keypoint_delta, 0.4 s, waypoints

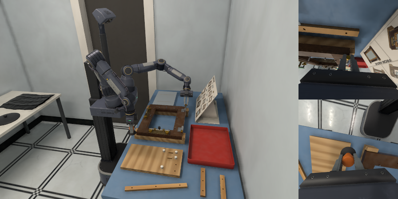R -157 754 1073, 0 100 0, -3 0 100, 32. L 280 820 1514, -15 71 -69, 98 0 -21, 12. Base. Camera 907, -2 45 89, 100 5 0

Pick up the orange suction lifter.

R500500500500500512501500488 L499500496489500502511500498 B500500500
